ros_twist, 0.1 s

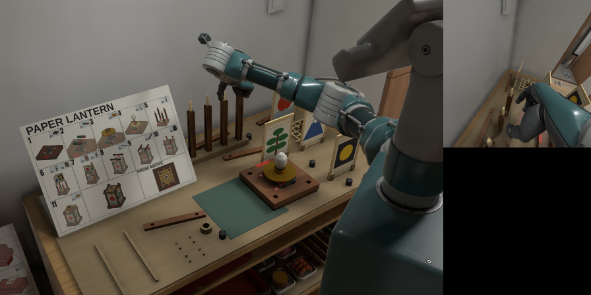R 636 -536 233, 38 -16 -91, -42 -91 -1, 31, tips 15 15 124, 15 78 126, 7 44 74, -10 40 66, -21 40 59. Base. Camera 29 486 881, 43 -69 -58, -85 -53 0

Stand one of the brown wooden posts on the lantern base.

twist: {linear: {x: 0.040, y: -0.017, z: -0.065}, angular: {x: 0.00, y: 0.00, z: 0.00}}
gripper: {position: 0.031}
thumb: {thumb_x: 0.000, thumb_y: 0.000, thumb_z: 0.000}
index: {index_x: 0.000, index_y: 0.000, index_z: 0.000}
middle: {middle_x: 0.000, middle_y: 0.000, middle_z: 0.000}
ring: {ring_x: 0.000, ring_y: 0.000, ring_z: 0.000}
little: {little_x: 0.000, little_y: 0.000, little_z: 0.000}
cmd_vel: {linear: {x: 0.000, y: 0.000}, angular: {z: 0.00}}
